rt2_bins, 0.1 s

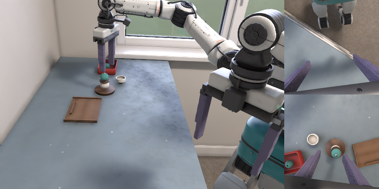R 218 -711 119, 0 -1 -100, 91 42 0, 66. L 366 -74 193, 0 0 -100, 0 100 0, 128. Base. Camera 782 78 555, -61 -61 -51, -73 68 6

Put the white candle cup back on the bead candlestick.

0 113 126 128 128 128 124 124 128 128 128 128 128 128 0 128 128 128
